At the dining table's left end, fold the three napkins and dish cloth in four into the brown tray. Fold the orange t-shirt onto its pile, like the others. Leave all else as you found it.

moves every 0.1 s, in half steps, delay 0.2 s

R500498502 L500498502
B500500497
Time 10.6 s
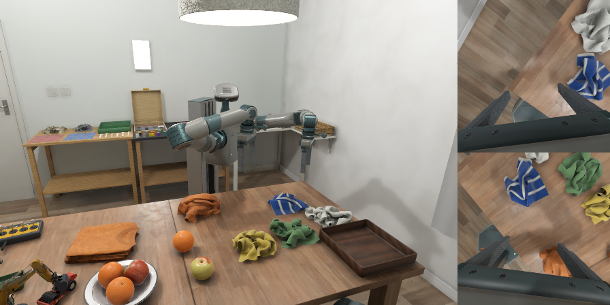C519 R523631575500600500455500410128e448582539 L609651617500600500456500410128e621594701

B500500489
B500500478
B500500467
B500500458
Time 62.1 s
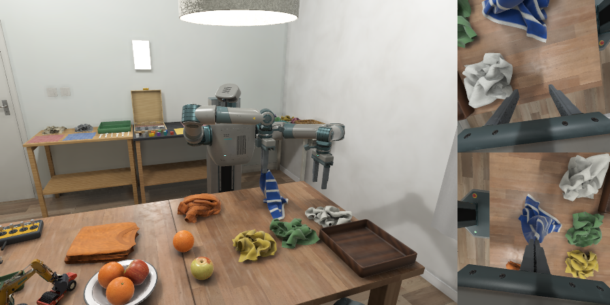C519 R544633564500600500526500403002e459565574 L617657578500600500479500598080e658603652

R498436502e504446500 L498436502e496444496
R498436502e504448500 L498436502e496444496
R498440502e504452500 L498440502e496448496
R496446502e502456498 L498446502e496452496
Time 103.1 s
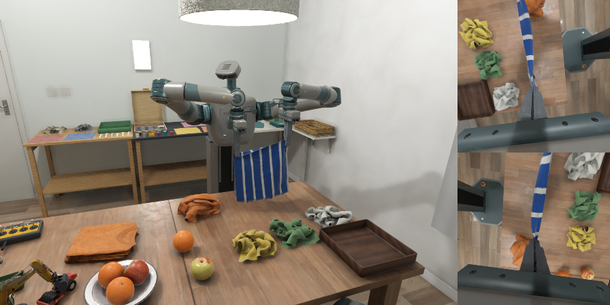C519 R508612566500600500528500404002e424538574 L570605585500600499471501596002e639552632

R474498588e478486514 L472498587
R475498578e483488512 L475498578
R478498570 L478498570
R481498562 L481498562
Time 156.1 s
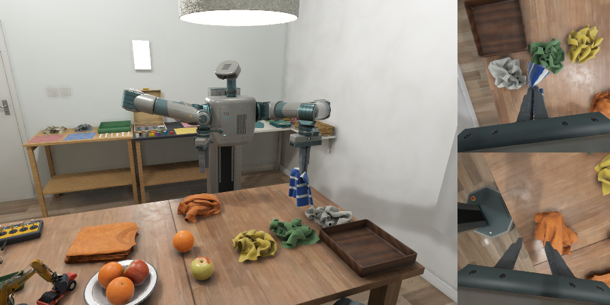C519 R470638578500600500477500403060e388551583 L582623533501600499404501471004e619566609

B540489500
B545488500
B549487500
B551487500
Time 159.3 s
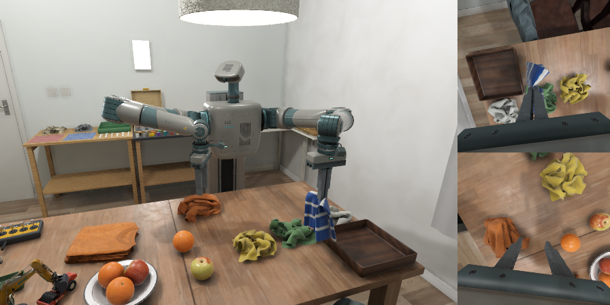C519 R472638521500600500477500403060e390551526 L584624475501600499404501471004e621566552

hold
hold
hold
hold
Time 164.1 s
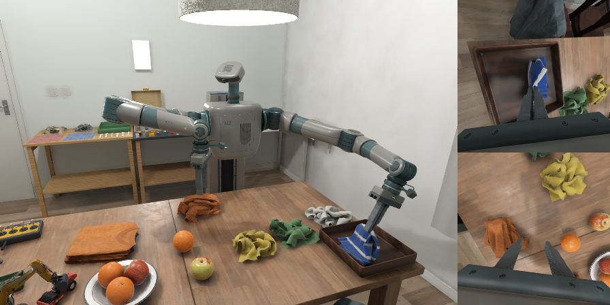C519 R472638521500600500477500403060e390551527 L636664483459590487413457474004e649598576

L519526510497500506500
L517524510497500506500
L517524508497500506500
L515524508497500508500
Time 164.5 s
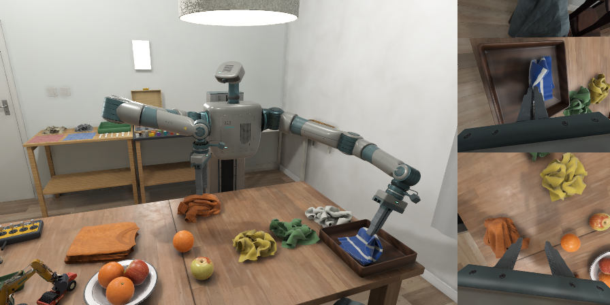C519 R472638521500600500477500403060e390551527 L640670484456588486415453474004e648601576

L515522508e484512482
L515522508500500504500e482508482
L513520508500500502500e482508480
L511522507e484510484
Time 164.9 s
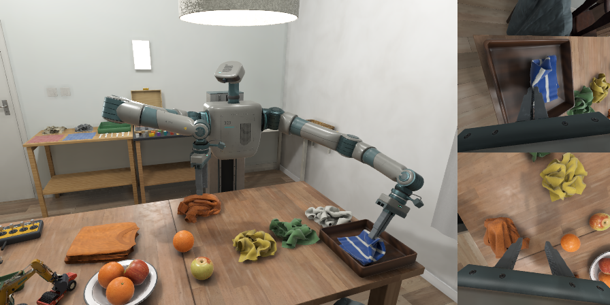C519 R473638521500600500477500403060e390551526 L643673485453587485417450475004e647603575

L509518505
L508512505
hold
hold
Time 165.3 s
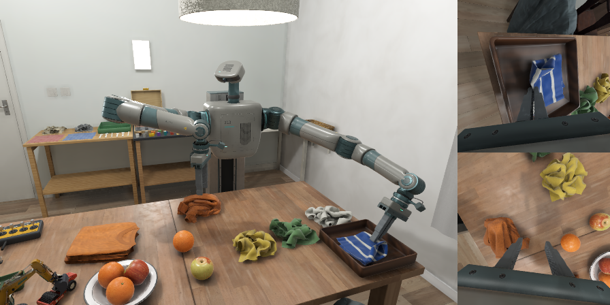C519 R472638521500600500477500403060e390551526 L645677486452586485417450475004e645605574

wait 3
L498496504
L496496504
hold
hold
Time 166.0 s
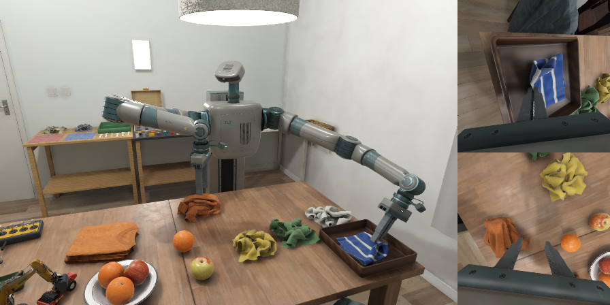C519 R472638521500600500477500403060e390551526 L645677486452587485417450475004e645605574

hold
L498496502500500498505
L498496502500500496512
L498496502503500494500
L498496502503500492508
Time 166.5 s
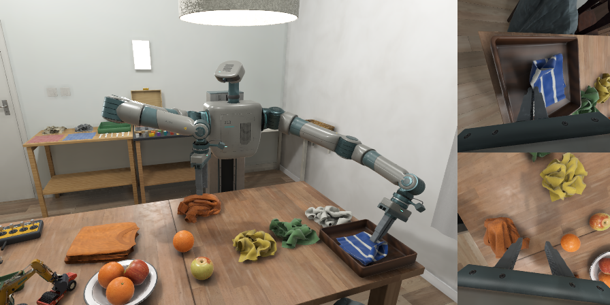C519 R472638521500600500477500403060e390551526 L645677486453587486417451475016e646605574

L498496502503500492500
L502498502503500490500
L509500505504500482500
L517500508507500473500
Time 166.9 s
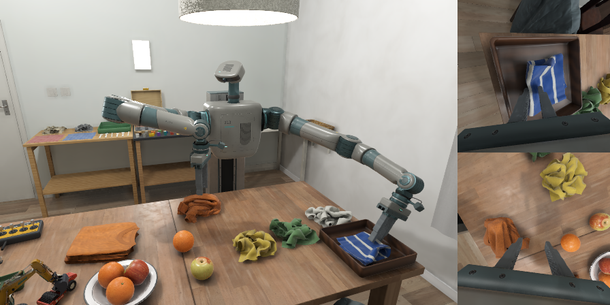C519 R472638521500600500477500403060e390551526 L645677485457589487415455474024e646604574

L525500511510500465500
L531500512512500463503
L531500514510500467500
L529496511507500475500
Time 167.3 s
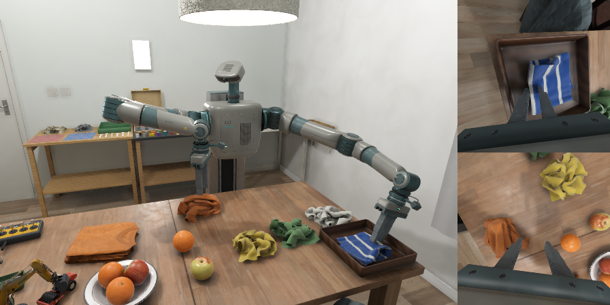C519 R472638521500600500477500403060e390551526 L648677486472596491409471472024e647600575

L525492511506500479500
L519490510506500481511
L511480507506500485500
L505470507503500488511
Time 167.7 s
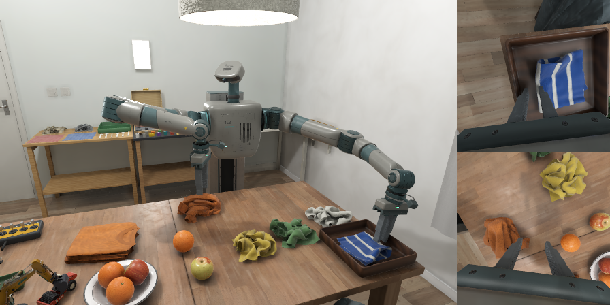C519 R472638521500600500477500403060e390551526 L653677488487599496405487471037e647597574

L499456506503500490500
L495444508503500490511e501466494
L493436507503500490500e501458494
L491432507503500492523
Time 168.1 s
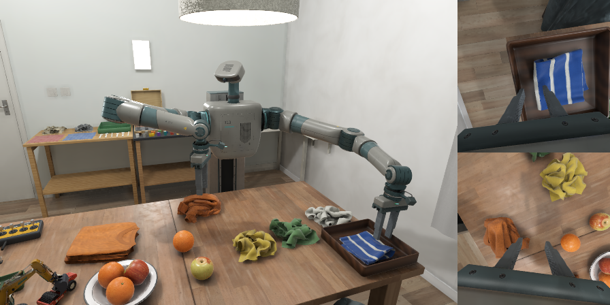C519 R472638521500600500477500403060e390551526 L654672489495600498404495471059e648593575

L481432508503500494500
L471434509502500498522
L457434509
L445434508500500500523
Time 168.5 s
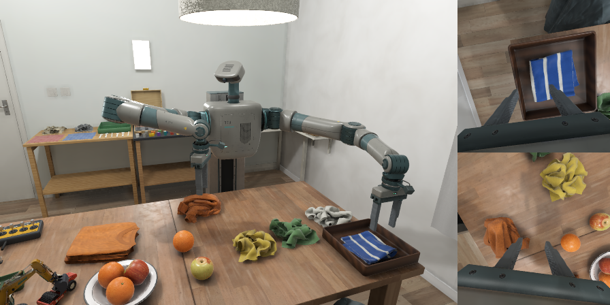C519 R472638521500600500477500403060e390551526 L652661490500600500404500471097e650586575

L431430508
L427434508
L445452506
hold
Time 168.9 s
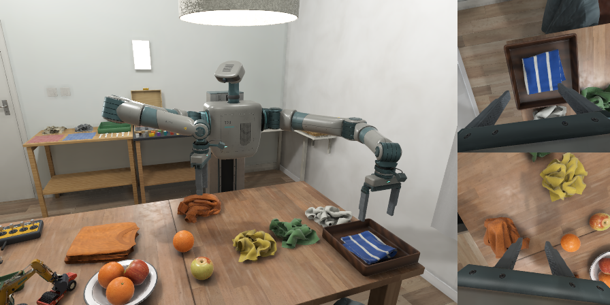C519 R472638521500600500477500403060e390551526 L641648491500600500404500471128e650580576

L492492503
hold
hold
L481502530500500500494e512494517
